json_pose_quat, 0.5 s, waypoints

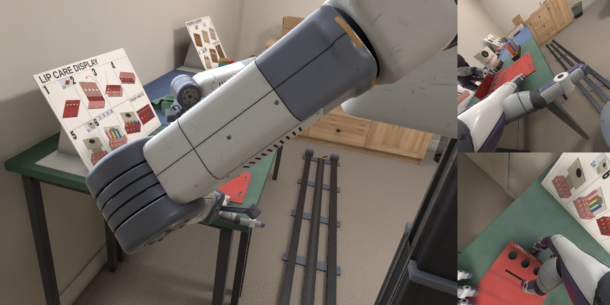R 510 -168 833, -49 -8 -87, 86 13 -50, 60, tips 15 9 125, 24 85 126, 6 84 125, -10 40 66, -21 39 59. L 342 -28 766, 0 -13 -99, -24 96 -13, 96, tips 123 -21 42, 29 -148 91, 6 -161 92, -16 -151 90, -39 -123 85. Base. Camera 113 626 1350, 28 -84 -46, -93 -36 10
{"right": {"position": [0.510, -0.168, 0.833], "rotation": [0.168, -0.630, -0.732, 0.197], "gripper": 0.060, "thumb": [0.015, 0.009, 0.125], "index": [0.024, 0.085, 0.126], "middle": [0.006, 0.084, 0.125], "ring": [-0.010, 0.040, 0.066], "little": [-0.021, 0.039, 0.059]}, "left": {"position": [0.342, -0.028, 0.766], "rotation": [0.008, 0.121, -0.991, 0.065], "gripper": 0.096, "thumb": [0.123, -0.021, 0.042], "index": [0.029, -0.148, 0.091], "middle": [0.006, -0.161, 0.092], "ring": [-0.016, -0.151, 0.090], "little": [-0.039, -0.123, 0.085]}, "base": [0.000, 0.000, 0.000]}

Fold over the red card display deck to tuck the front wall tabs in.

{"right": {"position": [0.480, -0.177, 0.858], "rotation": [0.157, -0.583, -0.770, 0.205], "thumb": [0.015, 0.009, 0.124], "little": [-0.021, 0.040, 0.059]}, "left": {"position": [0.338, -0.019, 0.748], "rotation": [0.022, 0.125, -0.992, 0.007], "thumb": [0.123, -0.021, 0.043], "index": [0.022, -0.139, 0.101], "middle": [0.000, -0.152, 0.104], "ring": [-0.023, -0.141, 0.102]}}
